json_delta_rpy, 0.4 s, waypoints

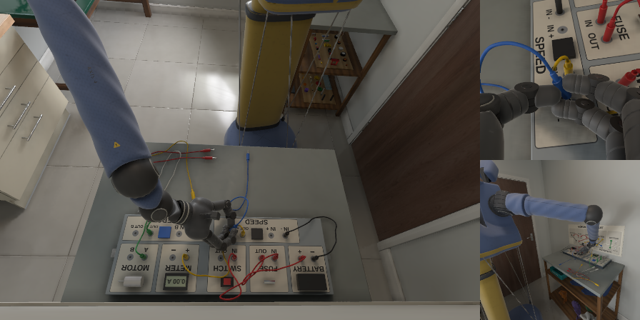R 773 -407 59, 15 70 -70, 93 -34 -15, 0, tips 0 -10 159, 15 11 161, -15 1 158. Base. Camera 961 -482 793, -49 17 -86, 21 97 8

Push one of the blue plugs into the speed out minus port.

{"arm": {"position": {"x": -0.4, "y": 0.1, "z": -2.3}, "thumb": {"thumb_x": 0.0, "thumb_y": 6.9, "thumb_z": -4.7}, "index": {"index_x": 0.0, "index_y": -8.2, "index_z": -3.9}, "middle": {"middle_x": 0.0, "middle_y": -1.4, "middle_z": -0.4}}}
